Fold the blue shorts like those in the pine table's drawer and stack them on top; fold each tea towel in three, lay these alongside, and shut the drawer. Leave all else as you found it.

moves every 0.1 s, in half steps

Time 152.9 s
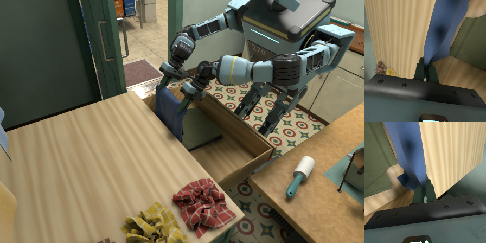C542 R474672502451582470430443457008e506641594 L501672458451582470570557542007e591602438

hold
hold
hold
hold
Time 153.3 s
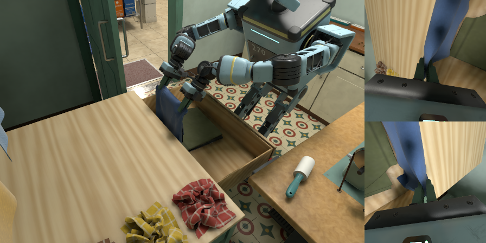C542 R474672502451582470430443457008e506641594 L501672458451582470570557542007e591602438

hold
hold
hold
hold
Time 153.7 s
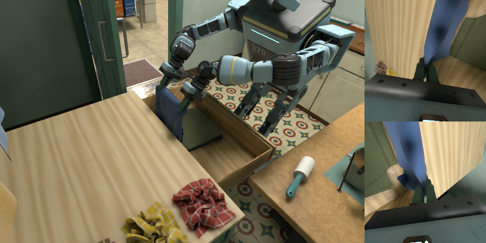C542 R474672502451582470430443457008e506641594 L501672458451582470570557542007e591602438

hold
hold
hold
R511506507 L511506507
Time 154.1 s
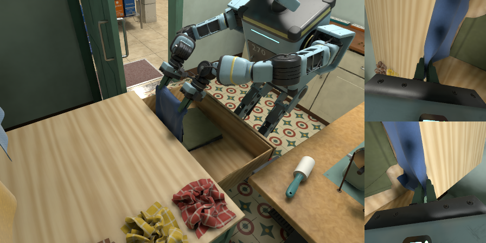C542 R475672502451582470430443457008e506641594 L501672458451582470570557542007e591602438

R522514515 L522514515500500498500
R528518519502500498500 L528518519
R526518519 L526516517502498498500
R522522515502500496500 L523520513502498496500
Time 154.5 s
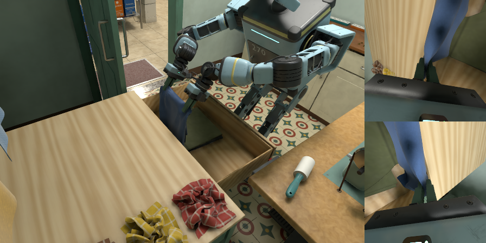C542 R480676506452583471429444457008e507643597 L506676461452583471570556543007e592603437

R517526510502500496500 L519526510503500494500
R515528510502500496500 L517528510503500494500
R515526510502500496500 L515528508502500496500
R517526510503500494500 L515526508502500496500
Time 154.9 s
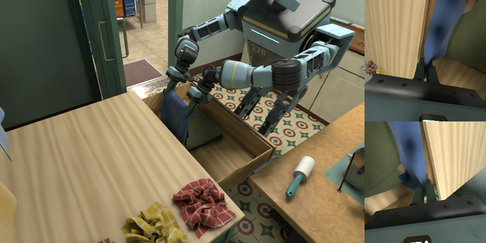C542 R483681508455585472428447456007e509645599 L510682463455585472572553544007e592606437

R517528510503500494500 L517528510502500496500e500508500
R517526510503500494500 L519526510503500494500e500508500
R519526512503500494500 L519526512505500494500e500508500
R521526512505500494500 L521526510505500493500
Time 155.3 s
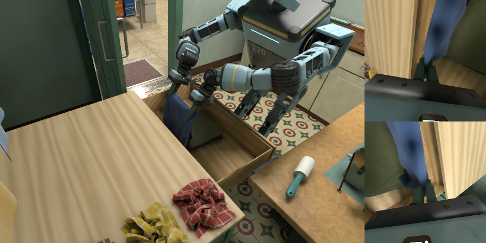C542 R487687510458587474426451454007e510648601 L513687466458587474574549546007e592608437

R521528512505500493500 L521526510505500493500
R519526510505500493500 L521526512505500493500
R521526512505500493500 L521528512505500493500
R522522515505500493500 L523524513503500492500
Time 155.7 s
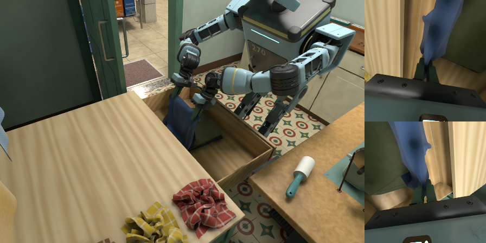C542 R492693513463590477423457453007e511650602 L518693468463590477577544547007e593611437

R524520517505500493500e503500508 L524520515505500493500
R526518515505500493500 L528518517505500491500
R528518515505500493500 L528516515505500491500
R528518515505500491500 L526518515505500493500
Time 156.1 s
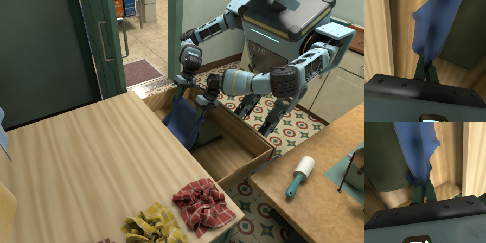C542 R497697516467592480421462451007e512650603 L523697471468592480579538548007e593613436

R526518515505500493500 L526518515505500493500
R524520515505500493500 L526520515505500493500
R524524515505500493500 L524524515505500493500
R524524515505500494500 L523524513505500493500
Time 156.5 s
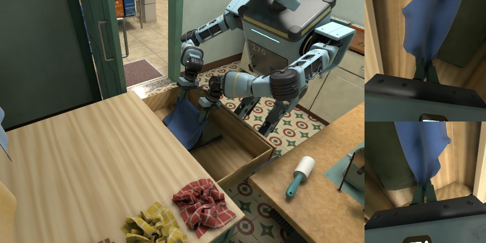C542 R502701519473595483419468450007e513652605 L528701475472595483581532550007e594615436

R524524515503500494500 L522524515503500494500
R522524515503500494500 L524526515503500494500
R522526515505502494500 L524526515503500494500e500510502
R524524515505502494500 L525524513505500494500e500508502
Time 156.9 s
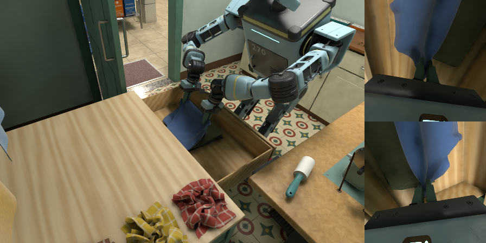C542 R508707522477596486418473450007e515654606 L534707478477596485582527550007e594618436

R524526515503500492500 L525524513505500493500
R524524515503500492500 L524526515505500493500
R524524515505500494500 L524526515503500494500
R524524515505500494500 L523524513503500494500
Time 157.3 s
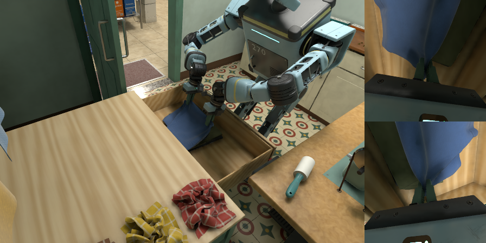C542 R512712525481597488417478449007e517656608 L539712481481597488583523551007e594621437

R522524515503500494500 L525524513505500494500
R522526515503500494500 L524526515505500493500
R524526515505500494500 L524526515503500492500
R525524513505500494500 L524524515503500494500
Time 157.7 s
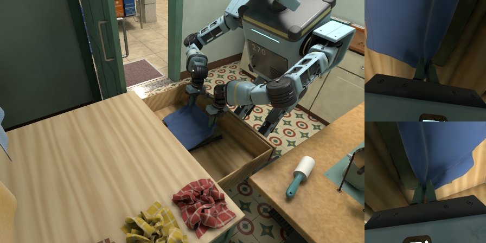C542 R518718528485598491416483449007e519659610 L544718484486599491584517552007e595625437

R525524513505500494500 L525524513505500494500
R524524515503500492500 L525524513505500494500
R522522515503500494500 L523524513503500494500
R513514510502500496500 L513514510502500496500
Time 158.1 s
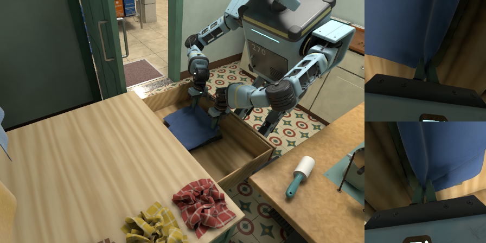C542 R523723531489599493415487448007e521661611 L549723487489599493584513552007e596629438

hold
R500500500
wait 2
R502500502500500500531 L504500500500502500531
R506500503 L506500503
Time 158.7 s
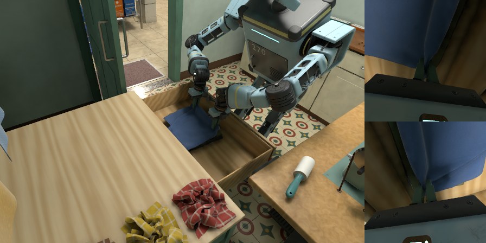C542 R523723531489599494415488448011e521661611 L549723487489599494585513552013e596629438

R508500503 L506498503500500498500
R506498503 L506498503e496492502
R506492505 L506492505500500498500
R507486505502500498500 L507484505
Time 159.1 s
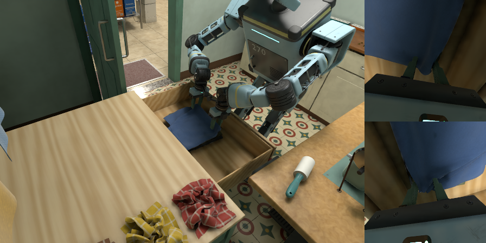C542 R524723532489599494415488448038e521661612 L551723488490599494585512552038e595628438

R507482505502500496500 L509480505502500498500
R508480503 L510480503502500496500
R507480505502500498500 L509480505
R508478503502500496500 L507478505502500496500
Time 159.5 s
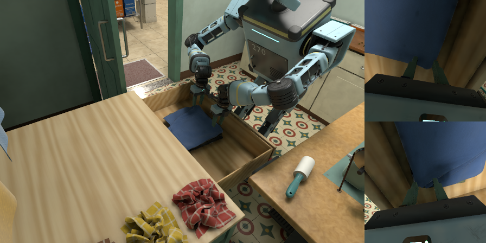C542 R526718533491600495415490448038e520660612 L553718489492600495585510552038e596626436

R500466500 L507466507
R494452497500498498500 L507452507
R491444495e479476492 L507446509500498498500
R491444495502498498500 L505444509
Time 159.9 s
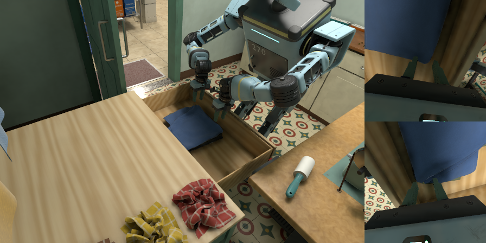C542 R525709533493600495415491447038e517657611 L554709491493600496585508552038e596621435

R491444495502498498500 L505444507500498498500e499462494
R491444495502498498500 L505444507500498498500e499462494
R491444495500498498500 L507446509502498498500e501466494
R493446495500498498500 L507446509502498498500
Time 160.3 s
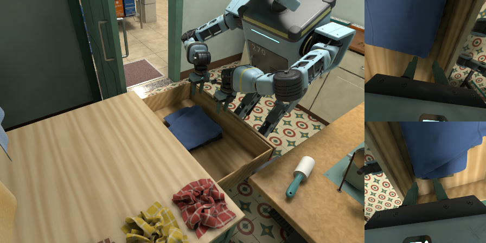C542 R524697532494600496416493446038e514652609 L555697492495600497584506554038e596613433

R491444495502498498500 L505442507500498498500
R493448495502498498500e480470486 L507448507
R494468497e485474492 L504468504500500498500
R496490500
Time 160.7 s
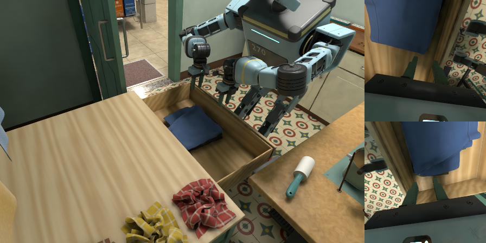C542 R522687531495600497417494445038e510647607 L556687494495600497584506554038e597608433

hold
hold
hold
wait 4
R497492506500512498500e493486505 L519506512500498500462
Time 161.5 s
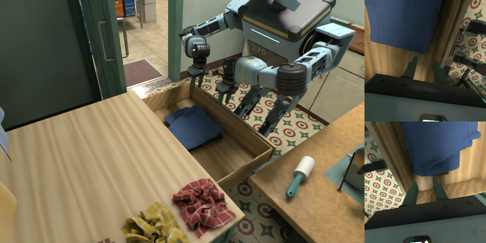C542 R522687531495600497417495445038e510647607 L556687494496600497584505554038e596608433

R492482513500526498500e488474513 L537512524500498502500
R490476519500532498500e490476515 L547514530
R490476519500532496500e494484515 L547514530500498502500
R490476519500532496500e494482515 L547516530
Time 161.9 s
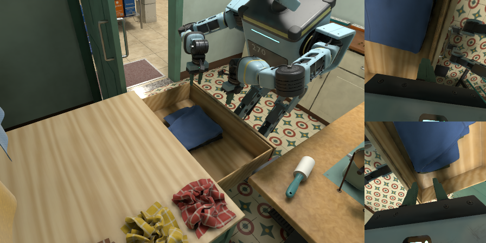C542 R520683534497600498407496464038e508642609 L565689499495600497583506555000e596610433

R488476519502532496500e490470517 L545514529500498502500
R490478519502532496500e492472515 L545514529
R490478517500532496500 L547514530498498502500
R490476517500532498500 L547516528
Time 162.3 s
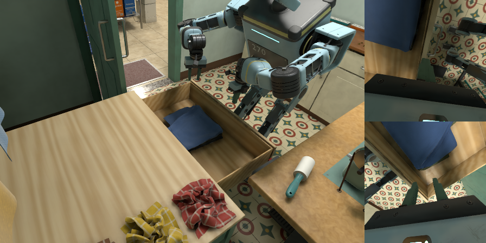C542 R518677538499600499401499487038e507637613 L575692506493600496582508557000e593613436

R490478517500530498500e496482516 L541518527
R488480513500530498500e492470515 L524532515498500502500
R485482510500532498500e495476511 L507546505498500504500
R483484508502532500500e497486508 L496552498498500504500
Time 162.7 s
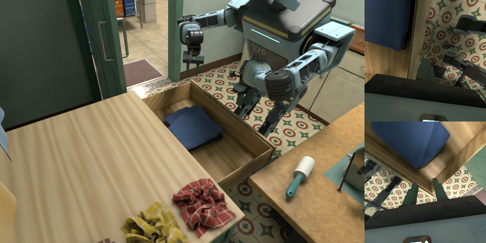C542 R516673541500600499400500507038e506633616 L581698509492600494582510557000e591620440

R485486506500530500500 L496554498498500504500
R485486506500530500500 L496554498498500504500
R485486506500528500500 L496550498498500504500
R489490505500518500500 L489532493e499512506
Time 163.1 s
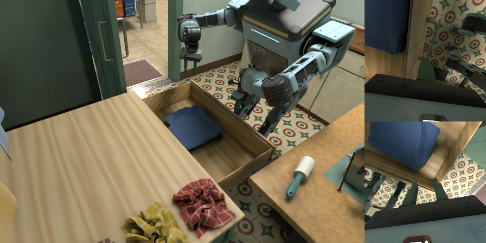C542 R512670542500600500405500532038e506631617 L580710509489599492581513556000e592627442

L483510488500500504500
L481500488498500504500
R500500500500500500500 L481500488
L479500488498500502500
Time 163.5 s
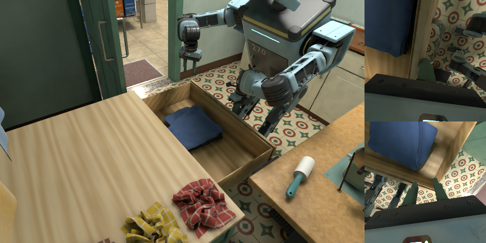C542 R511669543500600500406500535038e506631618 L577712507487599491581516556000e592626441

L478498483498500504500
R500500498500504500500 L461498473
R498502498500508500500 L448498464495498507500
R496502498500510500500 L442498459495498509500
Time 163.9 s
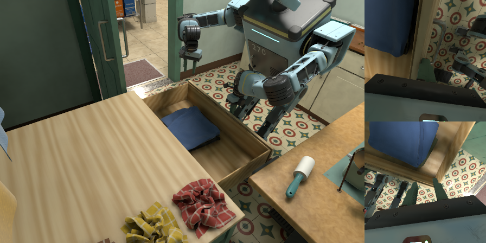C542 R512669543500600500407500538038e506631618 L571712503486599490581517556000e592625440

R496502498500510498500 L442498459495500509500e501480492
R498500498500510498500 L444498461493500509500
R498500498500510500500 L444498461493500509500
R498500498500510500500 L444498461495500507500
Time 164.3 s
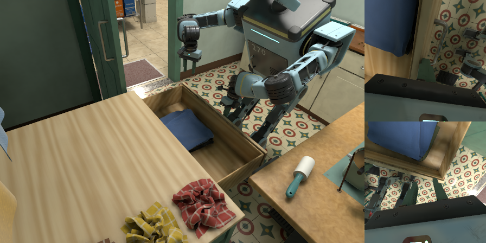C542 R511669542500600499411501545038e506632617 L561712496482598488580522556000e593622438

R498502498500510500500 L442496459495500507500
R496502500500510500500 L442496459495500509500
R496500500500510500500 L442496459493500509500
R498500498502510500500 L442496459493500509500e496486502
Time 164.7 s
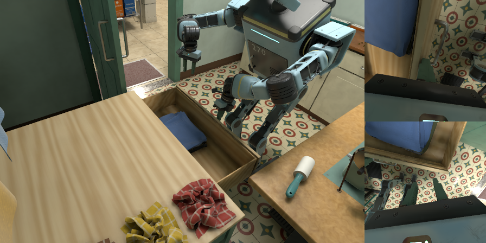C542 R511669542500600499414500550038e506632617 L553712490479597486580525555000e593621437

R498500498502510500500 L442496461493500509500e496484502
R498502498500510500500 L442496461
R498502498500510500500 L444494461495500507500
R498502498500510500500e498492502 L444494461493498509500
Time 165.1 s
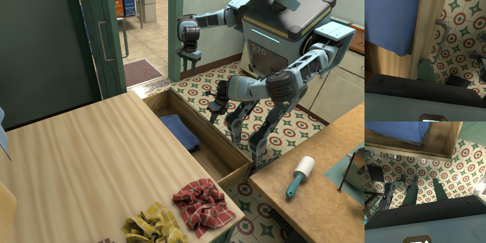C542 R511669542500600500418500558038e506632616 L542712482476596483579530554000e593619438

R496500498500510500500e496486504 L442494461493498509500
R496500500500510500500e496486504 L442494459493500509500
R498500500500510498500e498490504 L444494461495500509500
R498500498500510500500 L444494461495500509500
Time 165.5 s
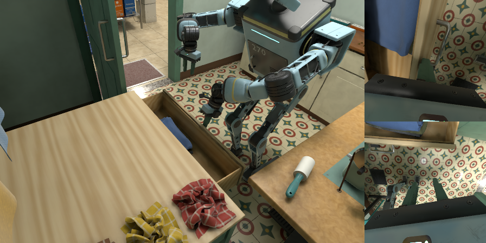C542 R510669542500600500423500564038e505629617 L532713476472594480577534554000e592619439

R498500498500510500500 L442492461495500509500
R498502498500510500500 L444492461493500509500
R496500500500510500500 L444492461493500509500
R498502500500510500500 L444492461495500509500e491498511
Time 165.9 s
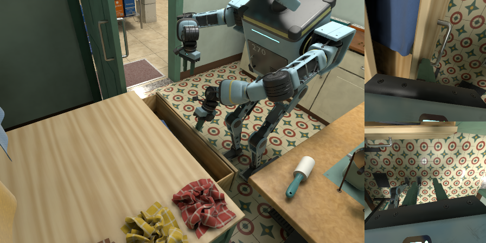C542 R510669541500600500428500569038e505629617 L522713469468592478576539553000e591620441

R498502500500510500500 L444492461495500509500e488496513
R498500498500510500500 L444490461493500509500
R498500498500510500500 L444490461493500509500
R498500498500510500500 L444490461493500509500
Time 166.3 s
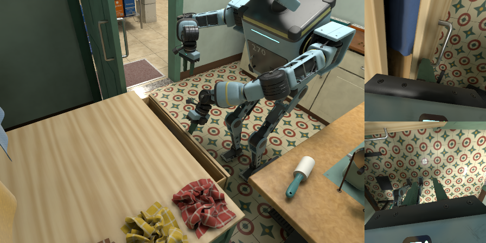C542 R510669541500600500433500574038e505630616 L513713462465590476574543552000e588621444

R498500500500508500500 L446490462
R498500500 L463490474495500507500
R498502500500502498500
L491490493
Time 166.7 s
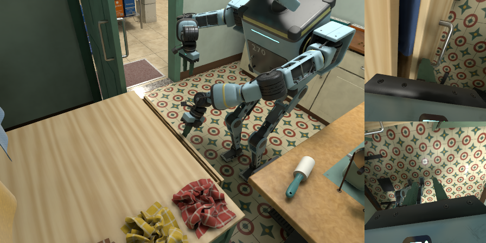C542 R509669541500600500436500577038e505630616 L506713458463589474573545551000e587623446

hold
R502500498500502500495 L493488493498500502533
R513502493500514500500 L496478496500500500500
R525504491500526500500 L502466498500500498500
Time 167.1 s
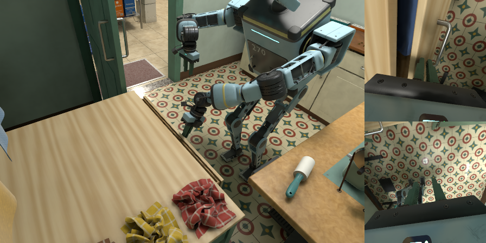C542 R510670541501600500440500580033e505630616 L507713458464590475574544551014e587623446

R532506488500532502500 L502456498500500498500
R532506488500534500500e500506486 L506458501502500496500
R531508490500534500500e495496487 L513468506505500494500
R532508488500534500500e493490487 L515472508505500494500
